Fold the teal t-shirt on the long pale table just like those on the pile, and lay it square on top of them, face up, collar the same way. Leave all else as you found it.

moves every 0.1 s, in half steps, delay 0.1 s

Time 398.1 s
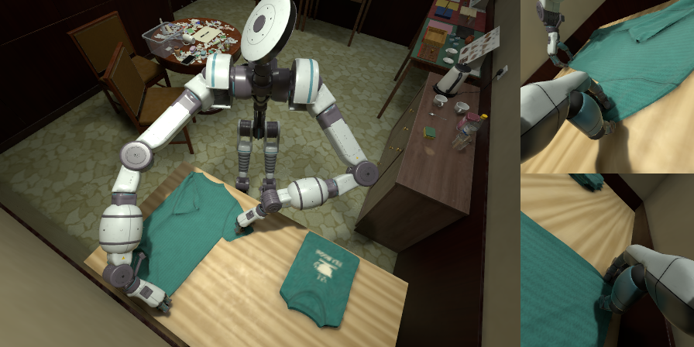C556 R405800278496600492587499451031t522534652i530585654m506587654e386696392 L494799366500600500590500544026t522463651i530418653m506415654e628729404

Rt501515496m500493498 L502502499m500506499
Rt500503500i500496500m500496500 Lt500495499i500504499
R500502500t499494503i500502501 Lt499504502i500499501m500501501
R500504500t499492503i500503501 L500504500t499507503i500497501
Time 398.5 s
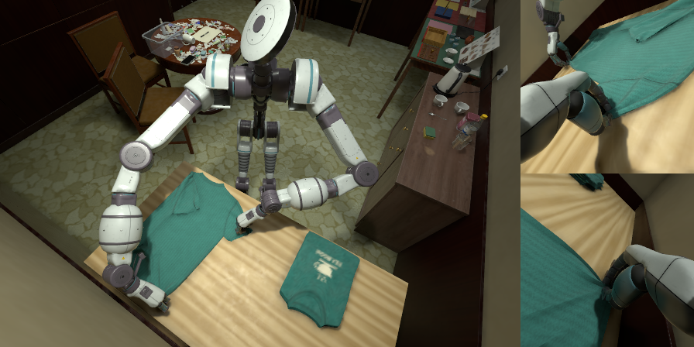C556 R405801278496600492587499451006t524550648i530573652m506579652e386696392 L494799365500600500590500544004t523448648i530427652m506422652e628729404

R500506500t499493503i500502501m500499501 Lt499508503i500497502
Rt499494502i500503502 L500506500m500500501
Rt499495502m500500501 Lt499505502i500497502
R500508500t499495501i500503501
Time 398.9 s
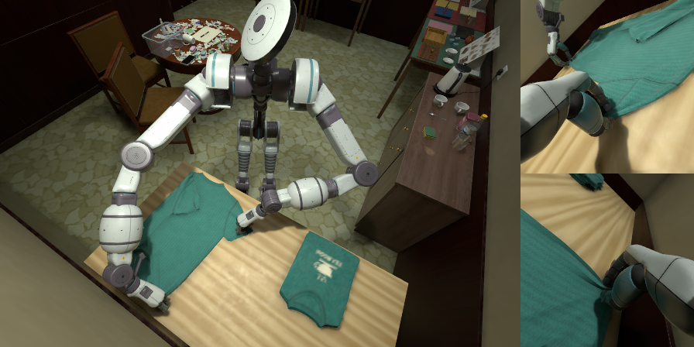C556 R405800278496600492587499451013t522543651i530574653m506579654e386697392 L494799365500600500590500544013t522457651i530425653m506422653e628729404

Rt499493501i500506501m500503500 L500506500t500505501i500495501m500498501
R500508500t499491501i500509501m500505500 L500504500t500506501i500493501m500497501
R500506500t500490501i500510501m500505500 Lt500506501m500496501
Rt500491502i500509502 L499504498i500494502
Rt500493501i500508501 Li500494501m500496500
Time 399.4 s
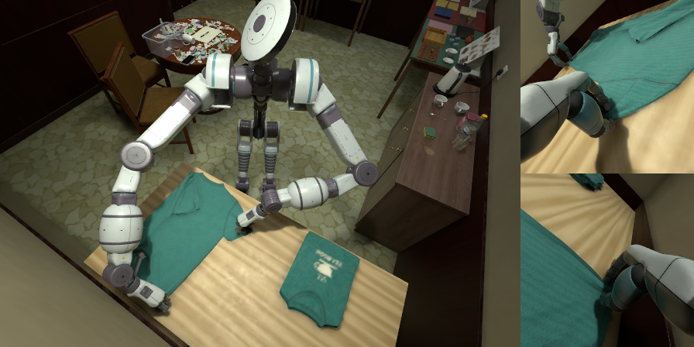C556 R405800278496600492587500451025t521536652i530580653m506583654e386696392 L494799366500600500590500544022t521464653i530422654m506420654e628729404

R499506498t500500501i500503501 Lt500499500i500496502m500499501
R499506498t501506499i500499500m500499500 L499504498t500499500
Rt501511498i500495499m500497499
R500506500t501514497i500491498m500495499 L499504498i501497501
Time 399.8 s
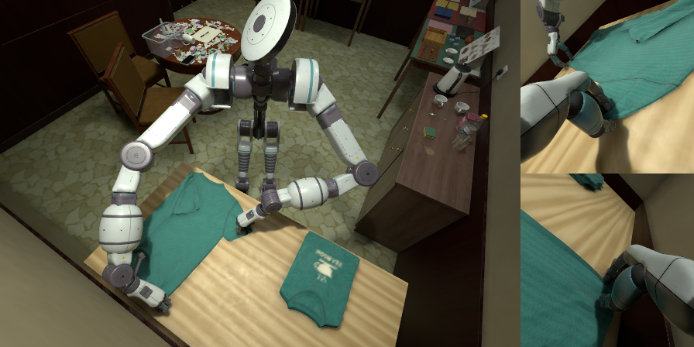C556 R405800278496600492587499451028t521535653i530583654m506584654e386696392 L494799366500600500590500544025t521464653i529420655m506419655e628729404

Rt502518495i500488497m500494498 Lt500498500i500501500m500501500
Rt502516495i500489497m500494498 Lt500494499i500504499m500502499
Rt501509497m500496499 L500502500t501491498i500506499m500503499
Rt500501500i500498500 L502502499i500506499m500503499
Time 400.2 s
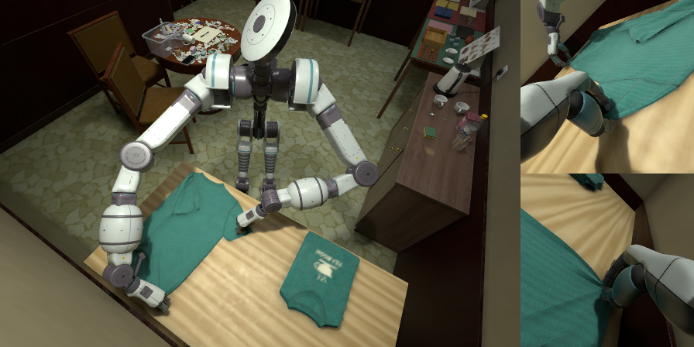C556 R405801278496600492587499451003t523552649i530573652m506577652e386696392 L494799365500600500590500544019t521461653i530423654m506420654e628729404

Rt499497502i500500501m500500501 Lt500497499i500503499
R500504500t499495502i500502501m500501501 L500504500t500501500
Rt499494502i500502501m500501501 Lt499502501i500499500
Rt499495502m500501501 Lt499503501i500498501
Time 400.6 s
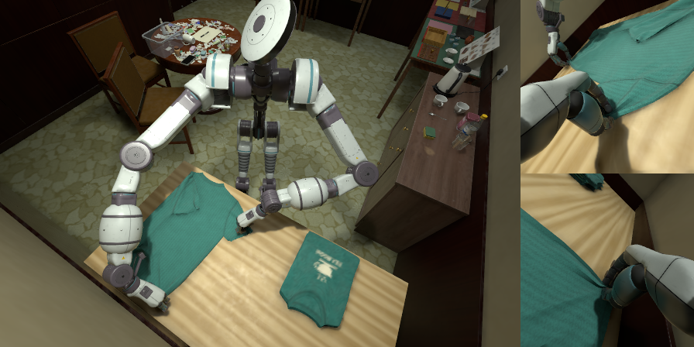C556 R405800278496600492587499451006t523548650i530573652m506577653e386696392 L494799365500600500590500544012t522457652i530427653m506422654e628729404

Rt499495502i500503502
Ri500504502 L502504499
Rt500497501
Ri500503501 Lt500501500
Ri500503501 Lm500500501
Rt500496501i500504501m500500501 Li500498501
Rt500497501m500501501 Lt500500501i500499501m500502501
Rt500496501i500503501m500499500 Lt500498500i500501500m500501500
R501506497t500496501i500503502 L499504498t501490498i500505499m500503499
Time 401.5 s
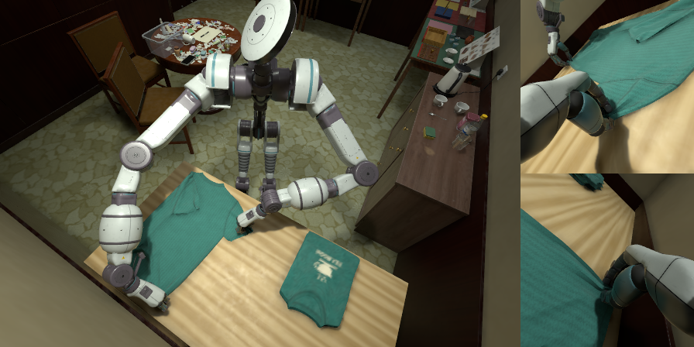C556 R405800279496600492587499451014t521542653i530574654m506578655e386696392 L494799366500600500590500544015t521460653i530426654m506423655e628729404

Rt500496501i500503502 Lt501485496i500509497m500505498
R500504500t500500501i500501501m500497500 Lt501485495i500510497m500505498
R500506500t500507498i500499499m500498499 Lm500504499
R500506500t501514496i500494498m500496499 Lt501494498i500506498
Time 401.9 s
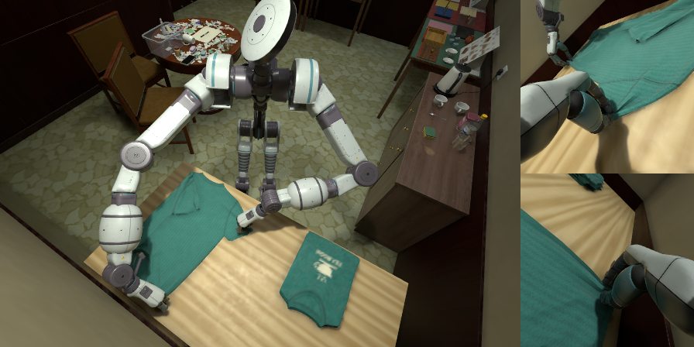C556 R405800278496600492587499451014t521541654i529574654m506576654e386696392 L494799365500600500590500544000t522450651i530430653m506428653e628729404

Rt501515496i500492498m500496499 Lt501495499i500505499
Rt502516494i500489496m500495498 Lt501490496i499509497m500502499
Rt502517494i500488496m500495498 Lt501489496
Rt502522491i500484494m500493498 Lt502483494i499513495m500505499
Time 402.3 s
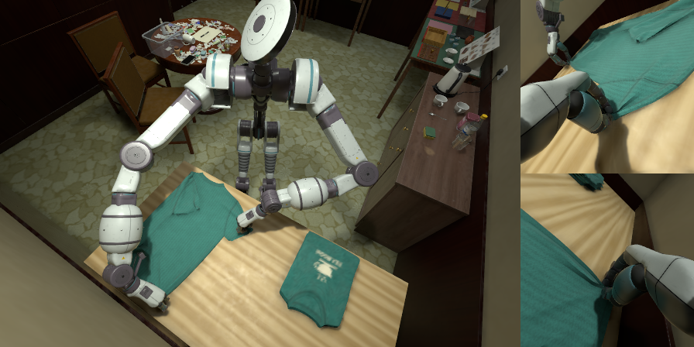C556 R405800278496600492587499451001t522550651i530571653m506572653e386696392 L494799365500600500590500544000t522450651i530431654m506429653e628729404

Rt502522490i499483493 L502504499t503482494i500514495m500504499
Rm500494498 Lt503482493
R500506500t502520492i499484494 Lt502484494m501503499
Rt504528487i500479491m501492496 Lt503474488i498521491m501506497
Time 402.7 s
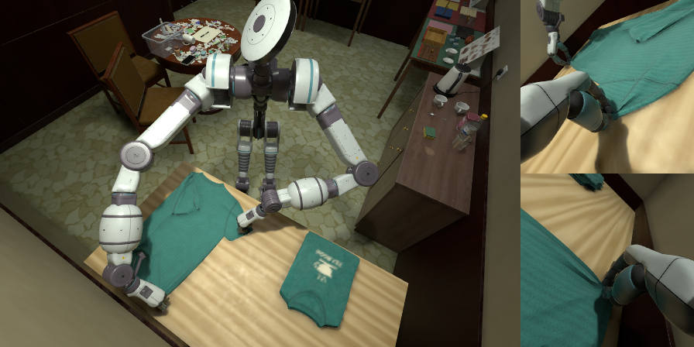C556 R405800279496600492587499451000t522551651i529571653m506570653e385696392 L494799365500600500590500544000t522448651i531430654m506432652e628729404

Rt504530485i500477490m501491496 Lt504470486i498524490m501508497
Rt504531485 L500504500t505469485i499524489
Li500525489
Rm500491496 L500504500t504469484m500508496
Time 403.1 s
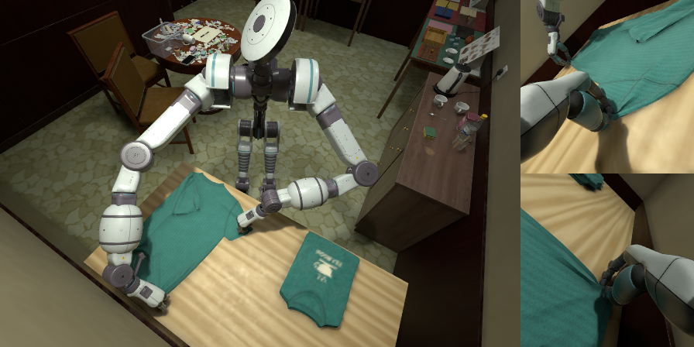C556 R405800278496600492587499451000t523552651i536568653m506569653e386696392 L494799365500600500590500544000t522447651i533432654m507434652e628729404

Rt504531485 Lm500508496
Li496525488
Ri493479491
Rm501491496
hold
R499502498t505532485i495478490m501491496 L499498498
R499500498 L497490499
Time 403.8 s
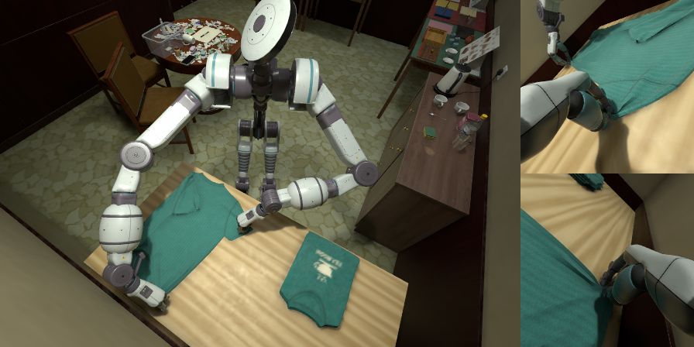C556 R405800279496600492587499451000t521552651i533568654m506568652e386696392 L494799366500600500590500544000t522447651i532431654m506434652e628729404

R497496499t505532484 L494476502
R496490501t505532484i494477490m500490496 L491466504
R496486501i493478490 L487460506
R497486502t506532484i496477489 L487462506
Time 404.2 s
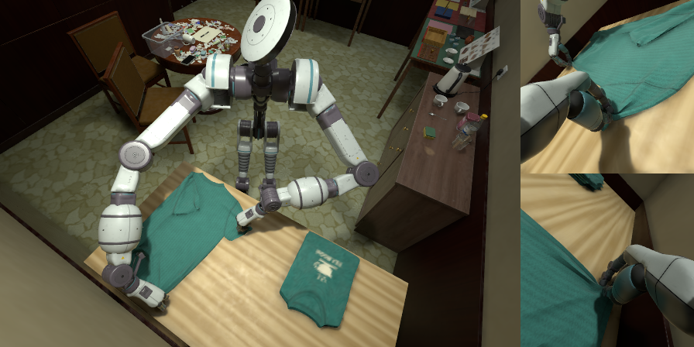C556 R405799278496600492587500451000t520553651i533568654m506568653e385695392 L493795366500600500590500544000t522446651i532431654m506434652e628728403

R497488502503500501500t509533484i501475488m502489495 L486462507
R495488503 L484464508
R495488503 L481464511
R493490505 L479466512
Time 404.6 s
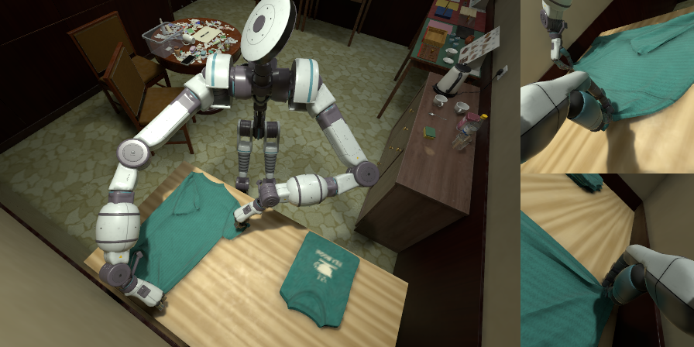C556 R404796279496600493587500451000t517553651i528569654m506569654e384693393 L490787367500600500590500544000t522446651i532431654m506434652e626726401

R492488503 L475466512
R491488504 L475468512e482492481
R491490504 L475470512e479492480
R491492504 L476472514e480494482
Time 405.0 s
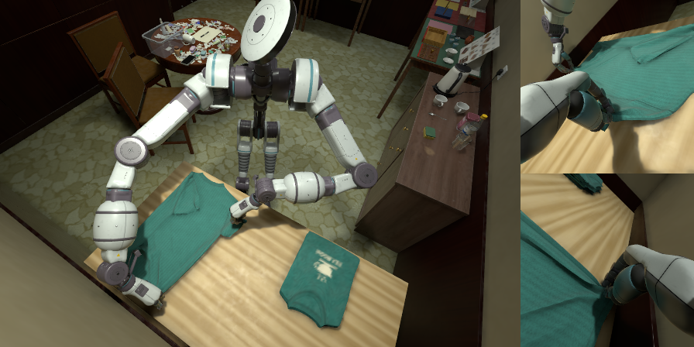C556 R403794280496600493587500451000t517553651i528569654m506569654e382691394 L486780370500600500590500544000t522446651i532432654m506434652e623725398

R492494503 L479480512500500500500e482498488
R495494503 L484486508e487498492
L492492503
R500500500
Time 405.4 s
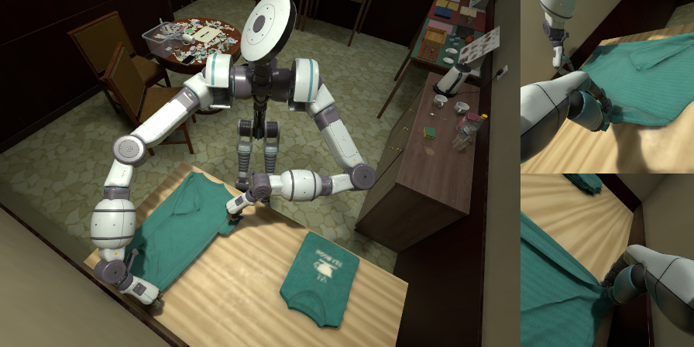C556 R401792280496600493587500451000t517553651i528569654m506569654e381690395 L482776372500600500590500544000t521446651i532432654m506434652e620724395

hold
hold
hold
hold
